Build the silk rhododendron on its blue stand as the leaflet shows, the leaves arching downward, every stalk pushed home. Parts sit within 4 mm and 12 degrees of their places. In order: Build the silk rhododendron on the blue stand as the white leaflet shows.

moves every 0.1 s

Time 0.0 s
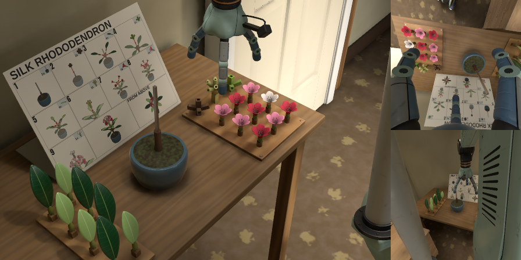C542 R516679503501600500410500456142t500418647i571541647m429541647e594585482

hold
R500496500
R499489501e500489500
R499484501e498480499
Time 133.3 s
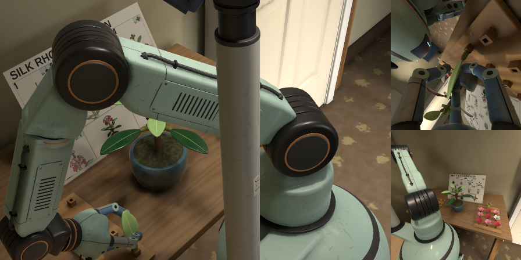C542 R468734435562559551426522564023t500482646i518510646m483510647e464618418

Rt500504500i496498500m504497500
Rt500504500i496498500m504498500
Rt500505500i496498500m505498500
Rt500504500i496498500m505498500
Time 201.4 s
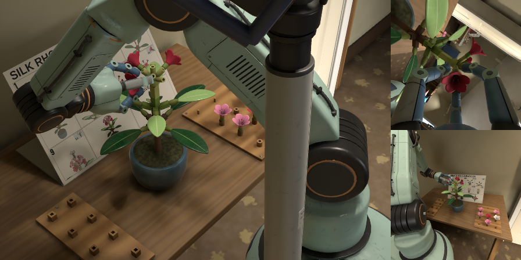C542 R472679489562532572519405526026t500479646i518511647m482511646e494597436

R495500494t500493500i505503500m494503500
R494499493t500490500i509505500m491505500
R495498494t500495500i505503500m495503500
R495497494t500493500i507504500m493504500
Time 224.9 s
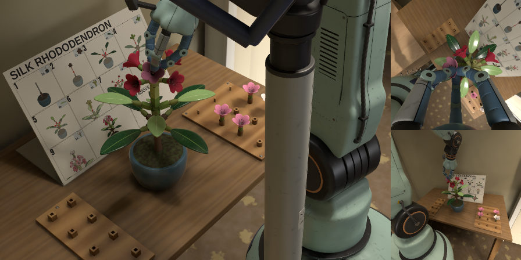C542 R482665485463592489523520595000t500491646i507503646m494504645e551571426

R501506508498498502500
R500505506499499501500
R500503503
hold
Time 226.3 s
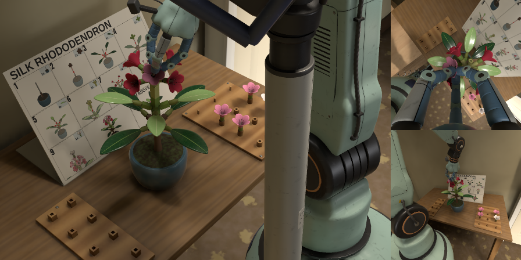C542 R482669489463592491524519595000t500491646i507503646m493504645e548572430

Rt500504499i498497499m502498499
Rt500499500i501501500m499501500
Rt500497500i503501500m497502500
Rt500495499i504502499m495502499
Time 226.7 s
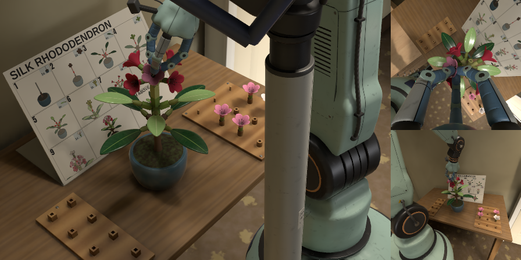C542 R482669489463592491524519595004t500489647i508505646m492505646e548572430

Rt500492499i508504500m492504500
Rt500494500m494503501
Rt500497500
Ri502501501
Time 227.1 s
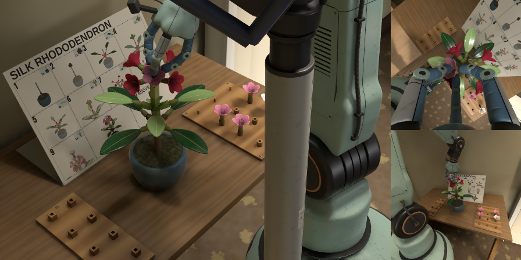C542 R482669489463592491524519595019t500482646i515508646m485508646e548572430

hold
hold
R502495499
R503490498
R504487496
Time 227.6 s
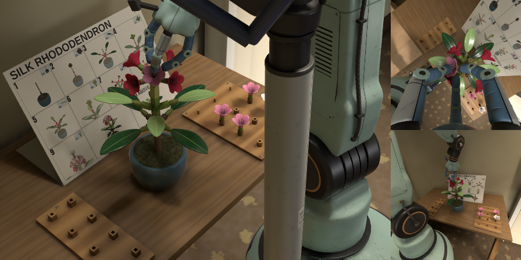C542 R482666489462592491524519595019t500482646i516509647m485508646e549571428

R504487495
R505487498
R507490504t500494501i505503500m494504501
R513497515500503499500t500485501i513508500m486508501
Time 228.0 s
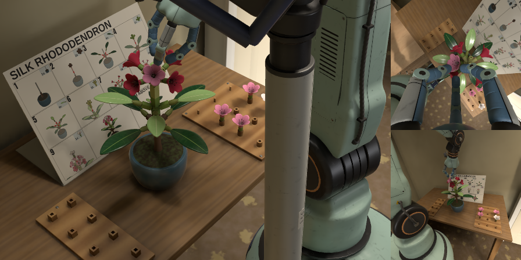C542 R484661488462592491524519595020t500482646i516509647m485509646e551571425

R519505525499504497500t500486500m487507500
R527516535499505495500
R532526542500505494500
R533535542500503493500
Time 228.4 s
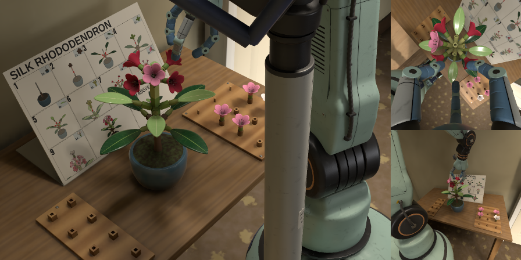C542 R496667502467594492532519593049t500467647i528516647m472516647e547572434

R532541540500501492500
R530545536500498492500
R529548534501496492500
R527549533501494492500
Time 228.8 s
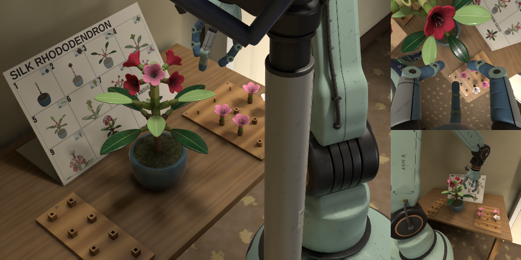C542 R509686518478597491532516593050t500467646i529517647m471516647e542578453

R526549534501493492500
R525547537502493493500
R525544540503493494500
R526541543504494494500
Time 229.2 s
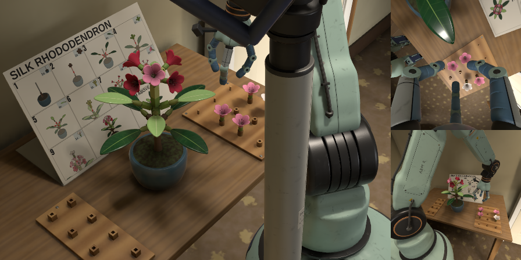C542 R521706534488599490523512596050t500467646i529517647m471516647e540589474

R526538545505495494500
R526537546505495495500
R526535546505496495500
R524533540505497496500
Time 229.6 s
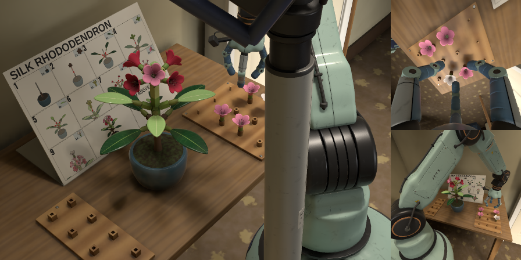C542 R533723554496600495517506598050t500467646i529517647m471516647e542604491

R518529530505498497500
R510521517
R503513507502499499500
R500506503
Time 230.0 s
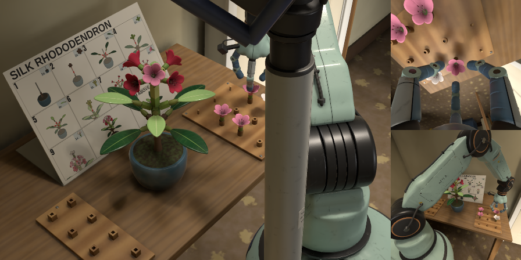C542 R538732563499600499515501599050t500467646i529517647m471516647e544612498

hold
hold
hold
hold
R501509499500500499500
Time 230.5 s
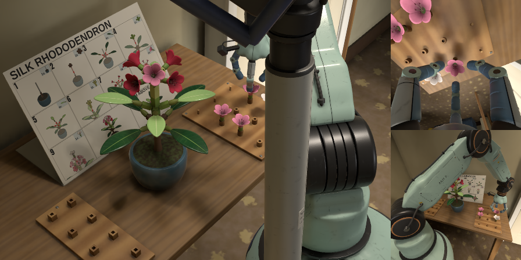C542 R538733563499600499515501599050t500467646i529517647m471516647e543612498

R502518499i499499500m501500500
R501519500500500499500t500504499i494496498m506497498
R500515500t500504500i496498500m504498500
R500510499t500502499i497498499m503498499
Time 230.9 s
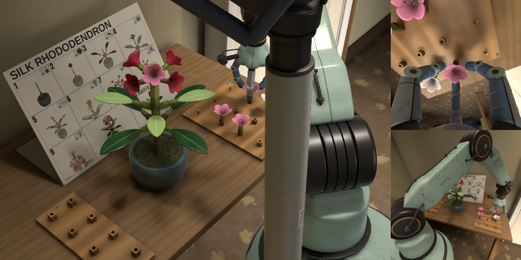C542 R538740563500600499515501599043t500470646i525514646m475514646e543617501

R500508500t500506499i493496498m507496498
R500507500t500504501i497499501m503499501
R500507500t500508501i494497501m506497501
R500506500t500510501i493496501m507496501
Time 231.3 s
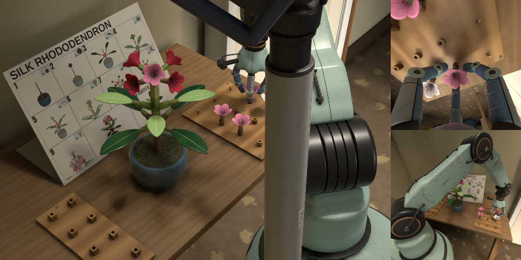C542 R538743563500600499515501599033t500475647i521512646m479512646e543618502

R500505500t500503499i496498499m503498499
R500503500t500506497i491494496m509495496
Rt500501500i499499500m501499500
Rt500505499i495497498m504497499
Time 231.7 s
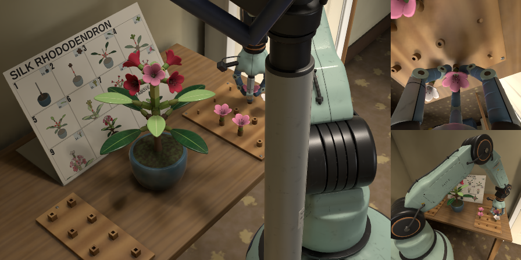C542 R538744563500600499515501599017t500482645i513508645m486508644e543619502

Rt500501501i500500502m499500502
Rt500503501i499499502m501499502
Ri499500502m501500502
Rt500503501i496498501m503498501
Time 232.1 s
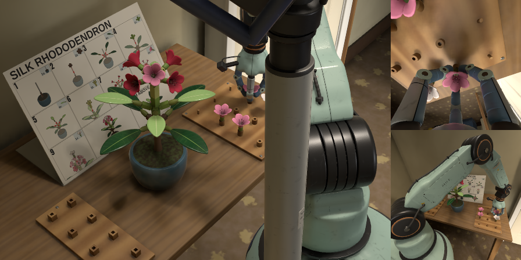C542 R538744563500600499515500599013t500486646i512507647m487507647e543619502

Rt500504500i495497500m505498500
Rt500505500i495497500m505497500
Rt500501500i497498499m503499499
Rt500505497i491495495m508495495
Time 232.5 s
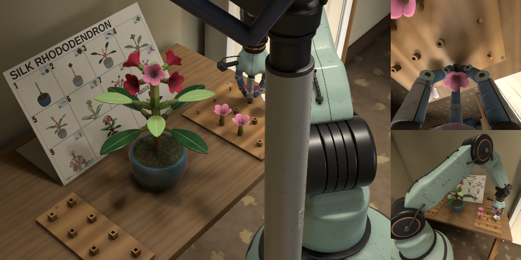C542 R538744563500600500515500599009t500488647i510506648m489507648e543619502

Rt500509494i486492490m514492491
Rt500512493i483490488m516491489
Rt500511494i484491490
hold
hold
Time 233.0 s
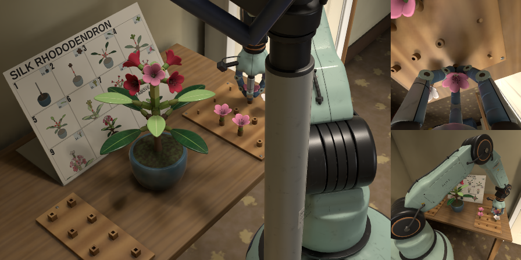C542 R538744563500600500515500599006t500489646i509505647m489506646e543619502

R500494500
R500487499
R500483499
R499482497499501501500
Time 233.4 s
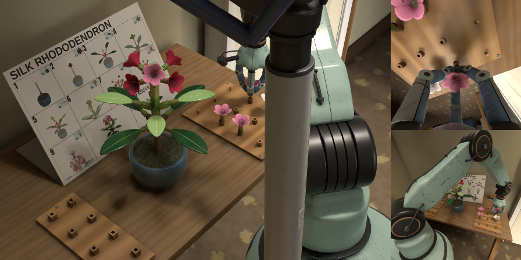C542 R538740563500600500515500599006t500489646i509505647m489506646e543616500

R494476489498502503500
R489469479496504505500
R483464467494505507500
R478462460493506509500
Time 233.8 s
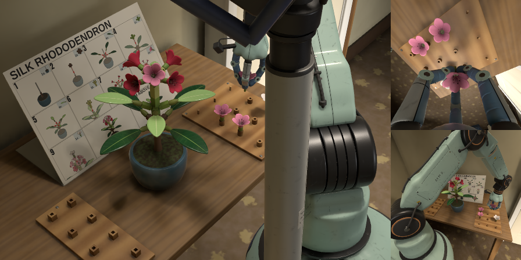C542 R534727554493600495520506598006t500489646i509505647m489506646e543606493

R476461456493507510500
R476460455493507511500
R475460456493507511500
R475459458493507511500
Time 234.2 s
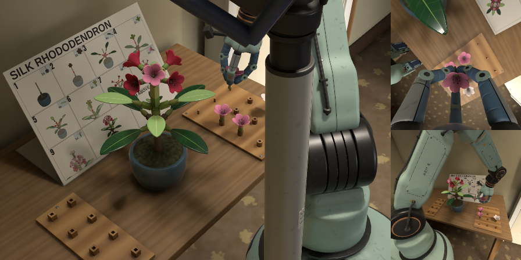C542 R521708532476596487529520594006t500489646i509505647m489506646e543591478

R476457459494507511500
R476456461495506512500
R476455462496506512500
R476455464498506512500
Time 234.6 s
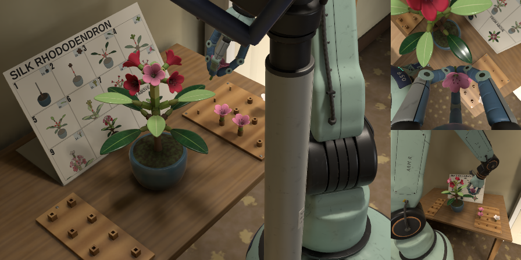C542 R512691517461591485533529590006t500489646i509505647m489506646e545580459

R475454465500506514500
R475455468501505515500
R476461472503504514500
R477470477504503513500
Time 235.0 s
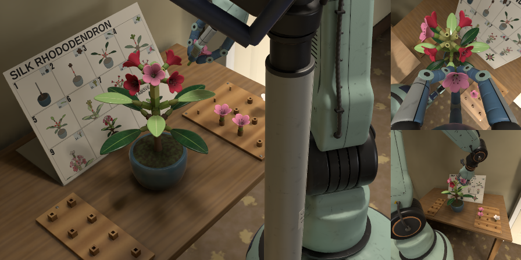C542 R501672504443582491534533588006t500489646i509505647m489506646e548573437

R477484483504502510500
R478496488503501507500
R484503494501500505500
R491505498
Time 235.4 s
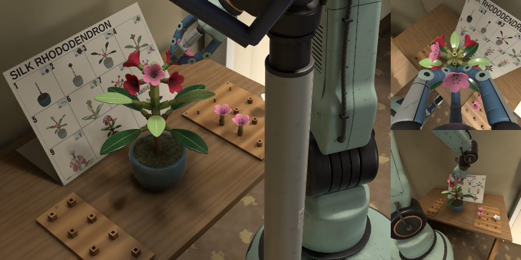C542 R492669498434575496532533589006t500489646i509505647m489506646e549572431

R496504499
hold
hold
hold
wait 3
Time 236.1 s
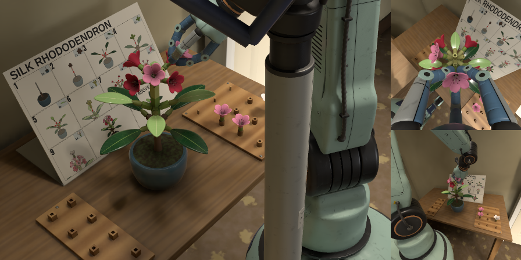C542 R491669498433575496532534589006t500489646i509505647m489506646e549572431

R498503500502501500500
R495506499504502500500
R494507498
R495506499501501500500
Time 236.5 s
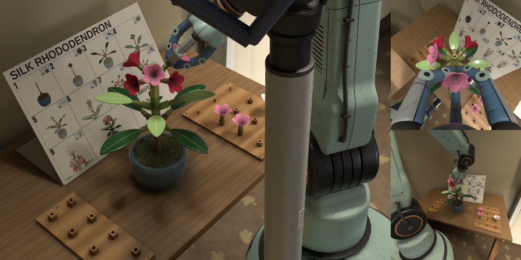C542 R489671498433575500534530589006t500489646i509505647m489506646e549572431

R497504500
R499501500
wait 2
Rt500510495i484492490m516493491
hold
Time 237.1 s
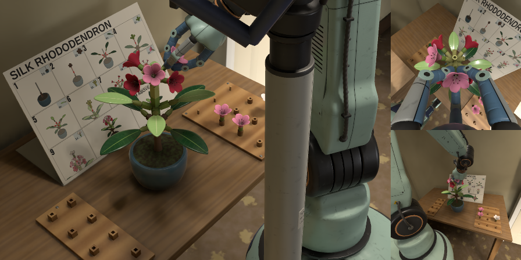C542 R489672498433575500534530589006t500489646i509505647m489506646e549572431

hold
hold
R498503500499500500500
R496505500499500501500
R495506500499500502500
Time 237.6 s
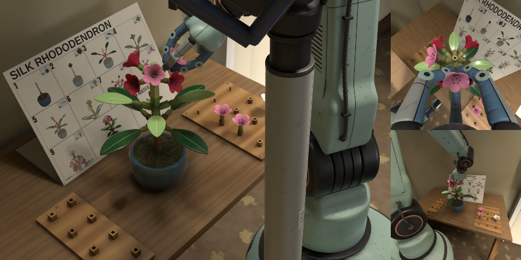C542 R488673498433574500534531589006t500489646i509505647m490506646e548572433

R495506499500500502500
hold
R500500499500500501500t500508496i487494492m512494493
Rt500503499i496498498m504498498
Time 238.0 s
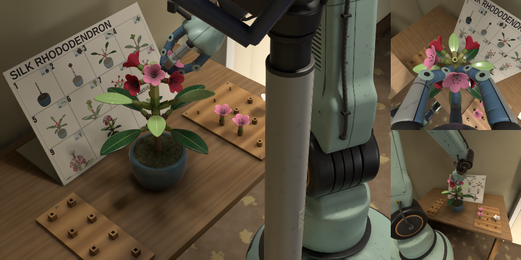C542 R487675497432573500533532589006t500489646i509505647m490506646e548572434

Rt500499500i501500500m499501500
Rt500497500i503501500m498501500
Rt500495500i504502500m496502500
Rt500489500i510506499m492505499
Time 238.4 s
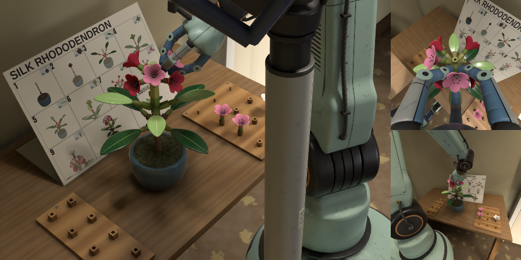C542 R487675497431573499533532589011t500486646i511506647m487507647e548572434

Rt500492501i508505500m493504500
Rt500495500
Rt500499500
hold
hold
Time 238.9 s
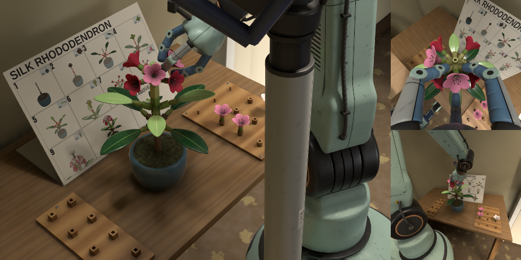C542 R487675497431573499533532589029t500478646i520511647m480511647e548572434

R503499500t500495500i504502500m496502500
R506497500t500494500i505503500m495503500
R507495501t500492500i507504500m493504500
R507494501t500495500
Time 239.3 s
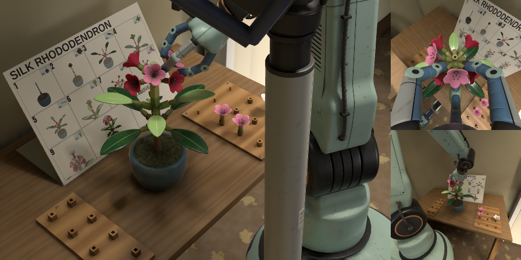C542 R489673497431573499533532589040t500471646i524514647m476514647e548572433

R506494501t500493500i507504500m493504500
R506493501
R507491500t500496500
R509489500
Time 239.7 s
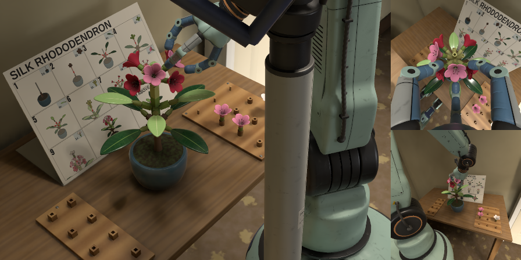C542 R492670498431573499533532589055t500464646i531518647m469518647e549572430

R510488499
R511487500t500506500i494497500m505497500
R514489508498500499500t500512500i489494500m511494500
R517492518495501499500t500512500i489494500
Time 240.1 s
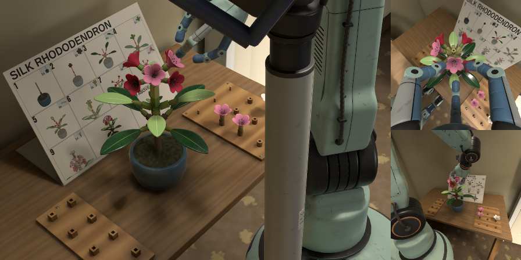C542 R497665499432573499534533588045t500470647i526515647m473515647e550571428

R519502531491501498500t500512500i489493500m511494500
R521513542488501498500t500502499i496498498m504498498
R521524546486501498500t500506497i491495496m509495496
R521530544486501497500t500501499i498499499m502499499
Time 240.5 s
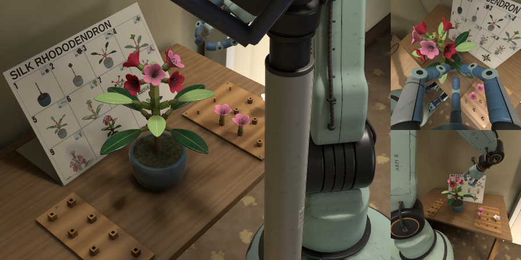C542 R505669515433573487536546581023t500479645i516510645m483510645e549576449

R523535540487502497500t500506499i494496498m506497498
R525539536487502498500t500508498i491494496m509495496
R526542532487502498500t500510496i488493494m512493494
R528545530487502497500t500497501i503502502m496502502
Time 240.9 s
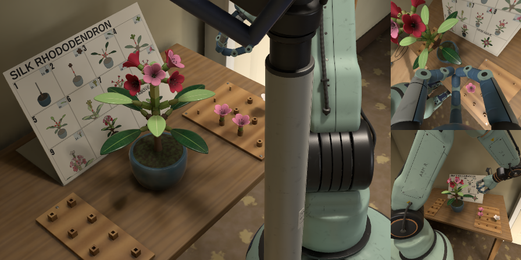C542 R516686530436572474539561569003t500488643i507504641m492505641e552589477

R530547525487502497500t500498501i501501502m498501502
R530548520488502498500t500495503i505503504m495503504
R531550516488502498500t500502500i497498499m503498499
R531551511488502498500t500507497i491495495m509495495
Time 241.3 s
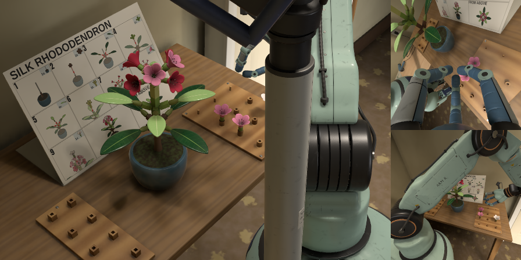C542 R531710540437567460543573553008t500486645i509505644m490506644e559609497

R529553505488502498500t500498502i505503502m497502502
R525555499488502498500
R515549493491501498500i508505504
R507542489493501498500
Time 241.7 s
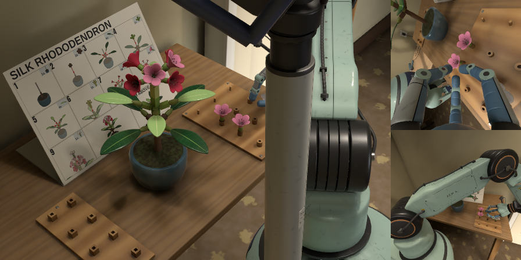C542 R540731538438561450546579540016t500483647i514508646m486508646e566630508

R500526490
R497513494499500499500
R497504497
hold
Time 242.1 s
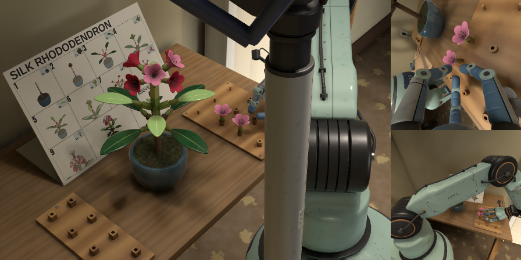C542 R539737536438560449547580538017t500483647i515508647m486508646e566635510

hold
hold
hold
R496503498500502501500
R492506495500503501500
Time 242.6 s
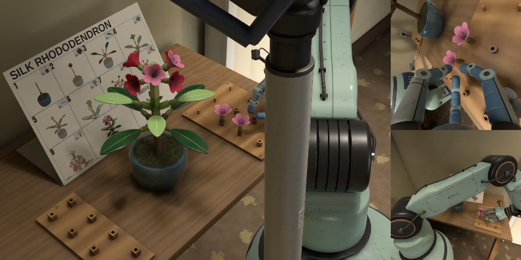C542 R539737536438560450547580537017t500483647i515508647m486508646e566635510

R490507494
R491506494
R493505495
R496502497
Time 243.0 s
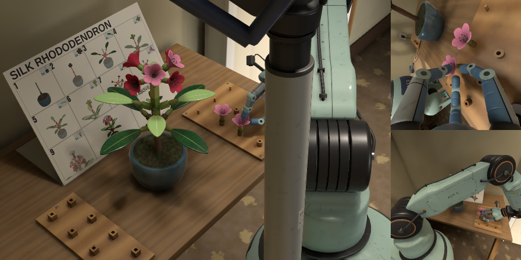C542 R535740533437560451547580536017t500483647i515508647m486508646e564635510

R498500498
hold
hold
Rt500506500i496498500m504498500
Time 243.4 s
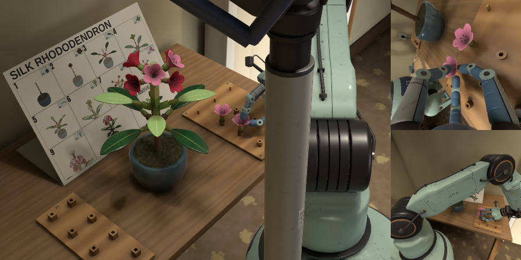C542 R534740533437560451547580536017t500483647i515508647m486508646e563634510

hold
Rt500506500i495498500m504498500
Rt500506500i495497500m504498500
Rt500506500i495497500m504498500
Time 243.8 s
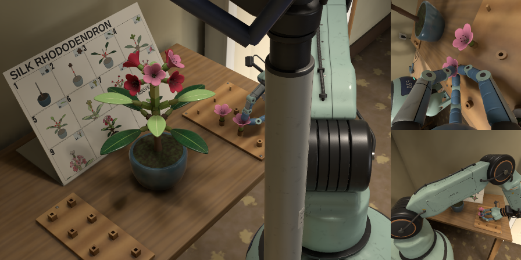C542 R534740533437560451547580536005t500491647i509506647m490506647e563634510

Rt500502500i495497500m504497500
Rt500504498i496497498m503498498
Rt500509495i491494494m508495495
Rt500513492i487492490m512492491
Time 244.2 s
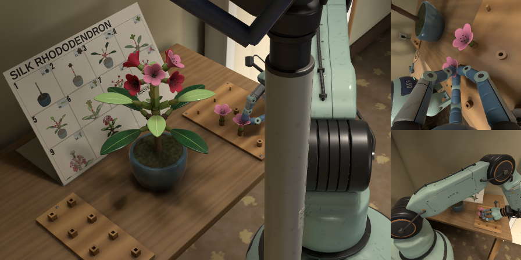C542 R534740533437560451547580536001t500492647i507505647m493505646e563634510

Rt500513492i486491490m513491491
hold
Ri488490491m511491492
hold
hold
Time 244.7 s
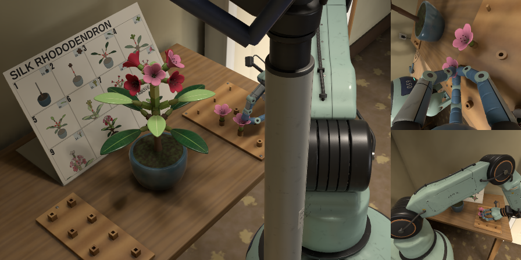C542 R534740533437560451547580536000t500492646i506505646m494505645e563634510

R500494500
R500487500
R500483500
R498480501
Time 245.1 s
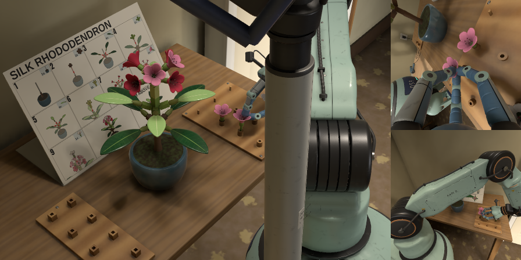C542 R534735533437560451547580537000t500492646i506505646m494505645e563631509

R489472503500499499500
R479463506501497497500i488489491m510490493
R468456506501496495500
R460452505501495495500i490490492m511492492
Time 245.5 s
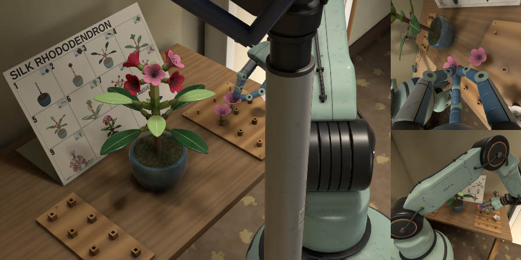C542 R526720535441563450550577539000t500492646i506504646m494504645e556620504

R457453503501495495500
R456454501501495494500
R455454497502495494500
R454453493502495494500
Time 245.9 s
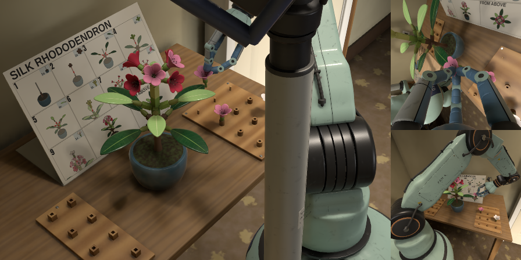C542 R507700535451570447553572545000t500492646i506504646m494505645e544609495

R454452490502496494500
R455453487503496494500
R457453484503495493500
R457453481503495492500i490489492
